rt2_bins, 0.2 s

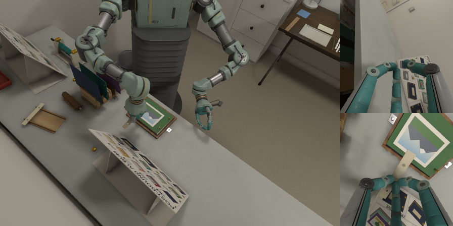R 579 -188 112, -7 -6 -100, 68 73 -9, 4, tips 0 -14 145, 6 10 144, -5 1 141. L 648 165 80, 100 -6 -7, 8 11 99, 11, tips 0 24 146, 7 -4 146, -7 -3 146. Base. Camera 1130 -216 968, -54 19 -82, 16 98 12

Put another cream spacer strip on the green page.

0 129 165 124 131 125 122 255 128 128 128 128 128 128 128 128 128 128 128 128 128 128 128 240 128 128 128 128 128 128 128 128 128 128 128 128
